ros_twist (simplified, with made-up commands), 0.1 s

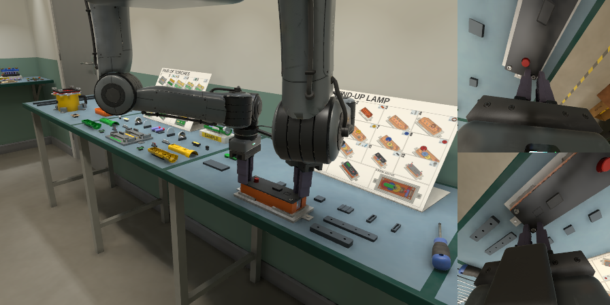R 336 -100 858, 0 0 -100, 46 89 0, 15. L 287 58 860, 0 0 -100, -97 -22 0, 15. Base. Camera -362 -514 1245, 67 66 -34, 70 -71 0

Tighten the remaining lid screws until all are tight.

right_twist: {linear: {x: 0.000, y: 0.004, z: 0.002}, angular: {x: 0.00, y: 0.03, z: 2.25}}
right_gripper: {position: 0.015}
left_twist: {linear: {x: 0.000, y: 0.000, z: 0.000}, angular: {x: 0.01, y: 0.01, z: 2.25}}
left_gripper: {position: 0.015}
cmd_vel: {linear: {x: 0.000, y: 0.000}, angular: {z: 0.00}}
